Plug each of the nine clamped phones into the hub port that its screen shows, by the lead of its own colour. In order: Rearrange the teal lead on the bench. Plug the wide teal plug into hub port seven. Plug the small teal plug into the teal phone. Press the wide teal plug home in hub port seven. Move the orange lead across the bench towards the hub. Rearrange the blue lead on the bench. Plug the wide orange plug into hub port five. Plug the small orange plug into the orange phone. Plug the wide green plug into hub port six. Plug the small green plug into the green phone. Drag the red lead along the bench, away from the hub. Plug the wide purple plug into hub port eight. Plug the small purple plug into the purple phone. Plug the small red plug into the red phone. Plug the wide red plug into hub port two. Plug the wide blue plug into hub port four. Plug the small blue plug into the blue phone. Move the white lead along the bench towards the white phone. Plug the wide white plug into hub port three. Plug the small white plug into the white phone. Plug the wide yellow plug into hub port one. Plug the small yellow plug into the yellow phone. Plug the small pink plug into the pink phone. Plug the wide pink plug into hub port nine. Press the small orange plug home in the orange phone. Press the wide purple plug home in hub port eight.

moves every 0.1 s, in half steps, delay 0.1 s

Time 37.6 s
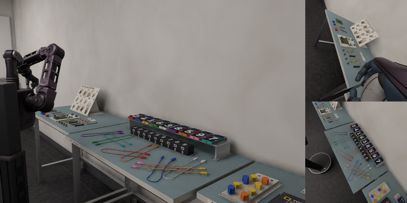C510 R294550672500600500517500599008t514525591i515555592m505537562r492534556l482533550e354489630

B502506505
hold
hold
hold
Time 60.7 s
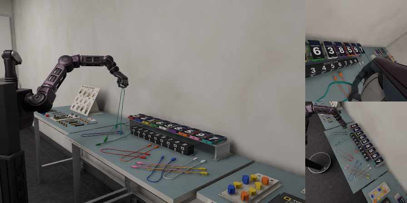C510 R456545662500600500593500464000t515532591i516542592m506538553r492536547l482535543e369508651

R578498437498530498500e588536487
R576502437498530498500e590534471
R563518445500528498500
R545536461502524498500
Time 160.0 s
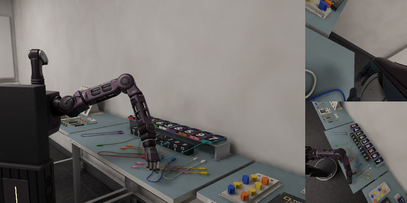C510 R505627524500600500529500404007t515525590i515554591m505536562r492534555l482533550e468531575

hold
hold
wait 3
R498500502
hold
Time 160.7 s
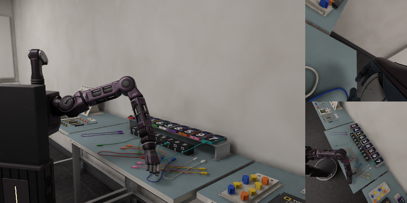C510 R505628524500600500529500404007t515525590i515554591m505536562r492534555l482533550e468532576

hold
R500498502
hold
hold
R496514500
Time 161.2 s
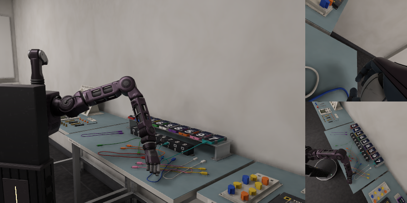C510 R505628524500600500529500404007t515525590i515554591m505536562r492534555l482533550e468532576

R496530500
R498536500
R498532500
R496526500
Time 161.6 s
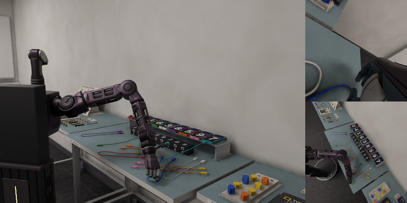C510 R505635524500600500529500404007t515525590i515554591m505536562r492534555l482533550e470538577

R498520500
R498510500
R498502502
hold
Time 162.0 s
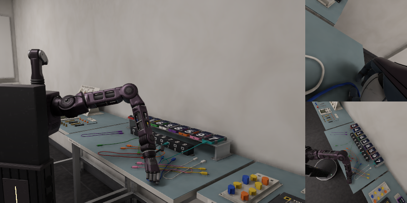C510 R505638524500600500529500404007t515525590i515554591m505536562r492534555l482533550e471541577

hold
Rt500505500i501495500
hold
hold
Ri500495500
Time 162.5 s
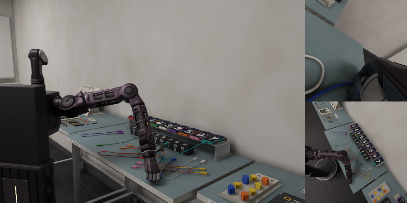C510 R505638524500600500529500404001t515530590i516549591m505536562r492534555l482533550e471541577

Rt500501500
Rt499502500i500495500
Rt500503501i501495500
Rt500504500i501495499
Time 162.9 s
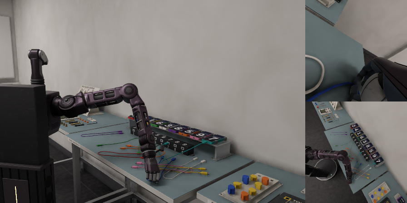C510 R505638524500600500529500404000t514531590i516544592m505536562r492534555l482533550e471541577

Rt500504500i501495499
R498502502t500505500i501495498
R500504502t500500499i500499499
R500506502t501506496i501493495m500500499r500500499l500500499
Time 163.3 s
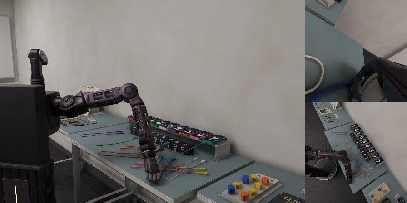C510 R505638524500600500529500404000t515533591i516544593m505536562r492534555l482533550e471541577

R500502502t502512492i502488491m500500497r500500497l500500498
R500484504t502516490i503485489l501500498
R499464506m500500497l501501498
R500442514m500500497r500500498l501501498
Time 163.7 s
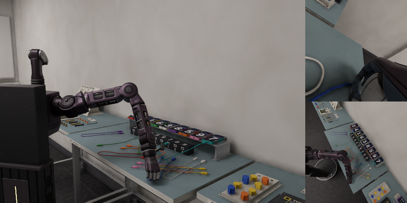C510 R505635524500600500529500404000t515533591i516543592m505536559r492534553l482533548e470538577

R501428524r500500498
R503424539m500500497r500500498l500500498
R506428549r500500498l500500498
R509432558m500500497r500500498
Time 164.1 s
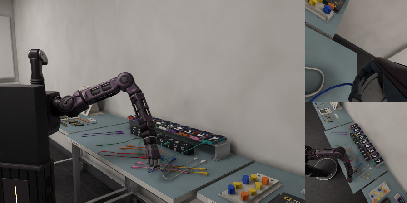C510 R506620531500600500529500404000t514533591i516543592m505537556r492534550l482534545e464523578

R511434562r500500498l500500498
R512436564r500501498
R512438564m500501499
R511438562m500501499l500501499
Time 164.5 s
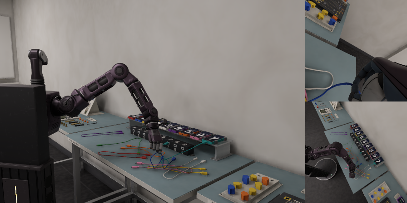C510 R509606545500600500529500404000t514533591i516543592m505537554r492534548l482534544e457513581

R509436558r500501499e471472521
R508436549
R505440539e476478515
R505442529r499501499e478480515
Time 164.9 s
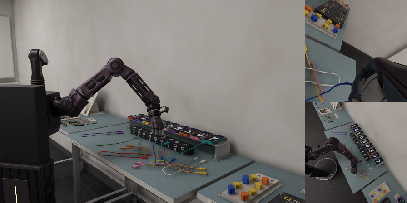C510 R511592555500600500529500404000t514533591i516543592m505538553r492535547l482535543e451506585

R503446523
R502450516e483486510
R501454512e484490512
R499460508
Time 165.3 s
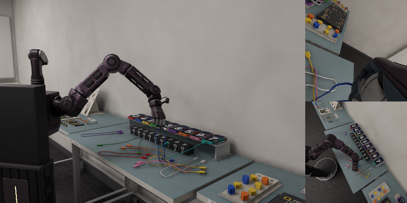C510 R512582559500600500529500404000t514533591i516543592m505538553r491536547l482535543e446503588

R499462506
R499462506e489492505
R499464506e488494513
R499464506
